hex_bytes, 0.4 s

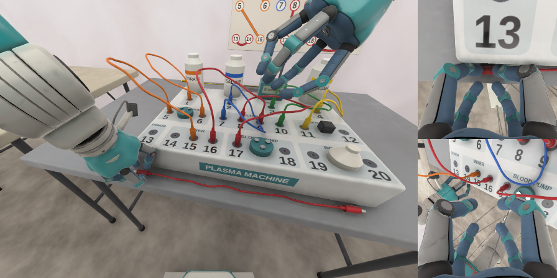R 104 73 228, -60 80 0, 55 42 -72, 39, tips 0 -26 123, 27 0 124, 0 26 123, -27 0 123. L -159 261 192, 5 96 28, 81 -20 55, 23, tips 0 19 121, 18 0 121, 0 -18 121, -18 0 121. Base. Head 0 41. Camera 1048, 0 66 76, 100 0 0

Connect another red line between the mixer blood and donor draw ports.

800800800800800800AFA8008008008008008008008008008008008007F07ED869800800800CF880078C7FC7B48007FA80084F7FA8538007FA800800800800800
